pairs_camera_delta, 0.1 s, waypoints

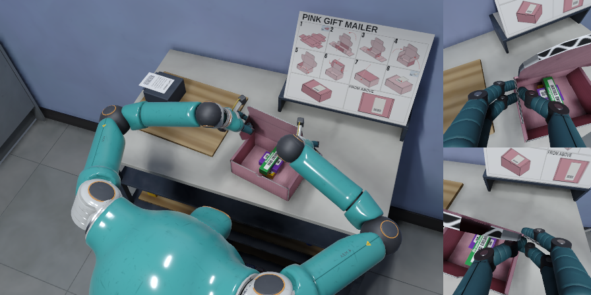R 245 -3 1367, 30 -2 95, 95 10 -30, 0, tips 0 6 139, 12 15 146, -12 1 145. L 80 -76 1435, 49 6 87, 65 63 -41, 0, tips 0 8 144, 12 -8 145, -12 -4 145. Base. Camera 2129, -8 -60 -80

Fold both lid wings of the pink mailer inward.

R: position x=-16 y=+14 z=+9 rotation rx=+7.6 ry=+2.8 rz=-2.9 thumb thumb_x=+0 thumb_y=+9 thumb_z=-6 index index_x=+0 index_y=-19 index_z=-8 middle middle_x=+0 middle_y=-15 middle_z=-8 | L: position x=+4 y=+23 z=+2 rotation rx=+6.8 ry=+3.7 rz=-3.0 thumb thumb_x=+0 thumb_y=-18 thumb_z=-10 index index_x=+0 index_y=+19 index_z=-8 middle middle_x=+0 middle_y=+16 middle_z=-8 | base forward=+0 left=+0 turn_left=+0.0
